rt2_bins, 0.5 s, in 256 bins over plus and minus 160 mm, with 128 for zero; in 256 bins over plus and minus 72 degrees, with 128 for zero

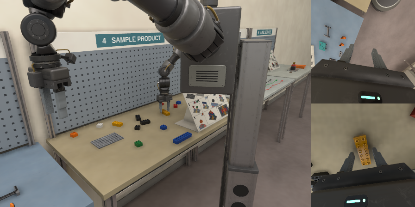R 330 -549 30, 0 0 -100, -73 -69 0, 53. L 440 420 380, 0 0 -100, -93 36 0, 54. Base. Camera 53 870 575, 22 -92 -32, -97 -23 -3

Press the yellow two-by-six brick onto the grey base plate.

0 128 128 123 128 128 128 255 128 128 128 128 128 128 131 128 128 128
